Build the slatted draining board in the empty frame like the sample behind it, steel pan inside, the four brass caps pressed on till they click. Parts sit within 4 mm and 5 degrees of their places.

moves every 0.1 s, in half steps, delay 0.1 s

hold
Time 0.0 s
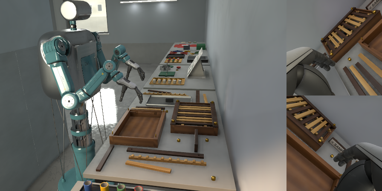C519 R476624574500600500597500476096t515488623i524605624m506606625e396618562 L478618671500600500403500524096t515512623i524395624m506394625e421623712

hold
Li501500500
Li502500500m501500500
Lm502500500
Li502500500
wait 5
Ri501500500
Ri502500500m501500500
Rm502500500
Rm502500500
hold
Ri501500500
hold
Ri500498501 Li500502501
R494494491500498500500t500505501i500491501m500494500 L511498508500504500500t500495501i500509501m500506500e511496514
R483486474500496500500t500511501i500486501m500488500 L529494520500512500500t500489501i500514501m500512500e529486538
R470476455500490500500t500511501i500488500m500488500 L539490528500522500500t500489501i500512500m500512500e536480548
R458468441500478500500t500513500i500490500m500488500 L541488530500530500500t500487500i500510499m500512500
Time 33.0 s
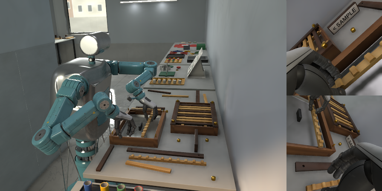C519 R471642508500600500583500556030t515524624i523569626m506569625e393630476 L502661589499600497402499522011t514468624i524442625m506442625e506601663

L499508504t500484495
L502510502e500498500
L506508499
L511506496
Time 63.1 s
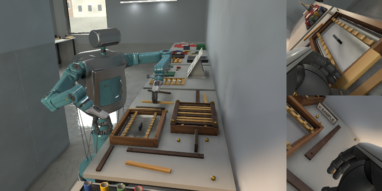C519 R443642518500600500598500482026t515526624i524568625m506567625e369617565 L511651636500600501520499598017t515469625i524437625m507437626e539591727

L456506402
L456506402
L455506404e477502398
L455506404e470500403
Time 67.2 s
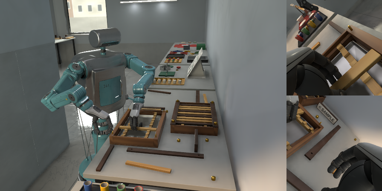C519 R443642518500600500598500482030t515524624i524569625m506570625e369617565 L481663569503600500521499598021t515471625i524435625m507435626e503607661

Lt500503500i500497500m500497500
Li500499500m500497500
R500504500 L500498500m500499500
R498522498 L500488500t501500500
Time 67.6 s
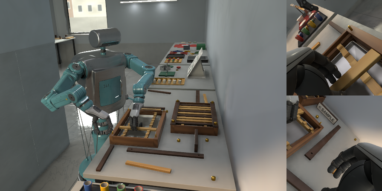C519 R443643518500600500598500482031t515524624i524570625m506570625e369617565 L481663569503600500521499598026t514474625i524433625m507432626e503607661

R497544495 L502474502
R497566493 L508460510
R497578493 L522452523
R497570495 L544460545500494500500
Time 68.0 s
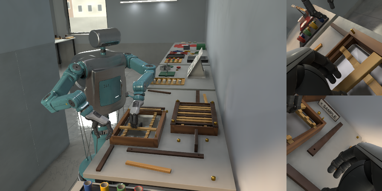C519 R443653517500600500598500482031t515524624i524570625m506570625e368622566 L482656570503600500521499598026t515474625i524433625m507433626e507603664

R497552495 L563474565500490500500e576478560
R498528498 L571486575500484500500e578480572
L573492577502476500500e569486574
L575496578502472502500e560490577
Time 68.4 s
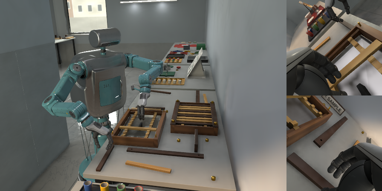C519 R442663517500600500598500482031t515524624i524570625m506570625e368625567 L495651584503600500512500599026t515474625i524433625m507433626e523599678

L575496578500472502500m500500499
L575494578500470500500
L573494577502470500500
L573494575502470500500
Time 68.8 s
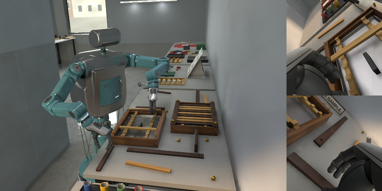C519 R442663517500600500598500482031t515524624i524570625m506570625e368624568 L513650603502600500487500599026t515474625i524433625m507433625e533598696

L575496578500470500500e528490579
L575496578500470500500e523488580
L573494577502470500500e517492579
L573494575502470500500e511496578
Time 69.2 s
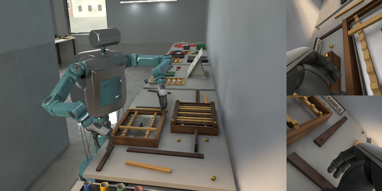C519 R442663517500600500598500482031t515524624i524570625m506570625e368625568 L529649620502600501465500594026t515474625i524433625m507433625e538596713

L575494576500470500500e508496577
L575494578500472500500e504496576
L575494578500472500500e500496575
L573494577500470500500e495496568
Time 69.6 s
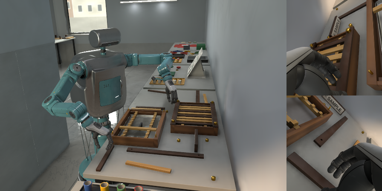C519 R442663517500600500598500482031t515524624i524570625m506570625e368624568 L543648634502600500448500585026t515474625i524433625m507433625e539595730

L573496577500470500500
L573494577500470500500
L575496578500470500500
L575494576500470500500
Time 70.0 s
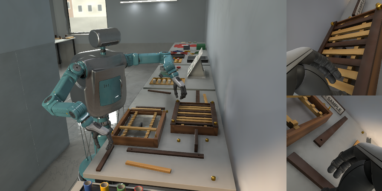C519 R442663517500600500598500482031t515524624i524570625m506570625e368624568 L561646653501600500428501570026t515474625i524433625m507433625e537595744

L573494575500470500500
L573494577500470500500
L575496578500470500500e487492536
L575494578500470500500
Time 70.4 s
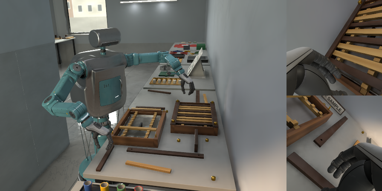C519 R442662517500600500598500482031t515524624i524570625m506570625e368624568 L574645668501600500416501554026t515474625i524433625m507433625e534595753

L573494577500470500500
L573496577500470500500
L575494578500470500500
L575494576500472500500
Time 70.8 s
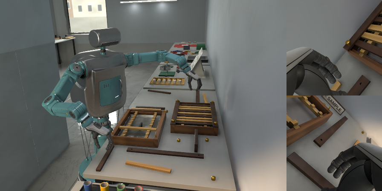C519 R442662517500600500598500482031t515524624i524570625m506570625e368624568 L592644687500600500405500531026t515474625i524433625m507433625e532595758

L573494575500474500500
L569494573500480498500
L564494567500486498500
L551496555
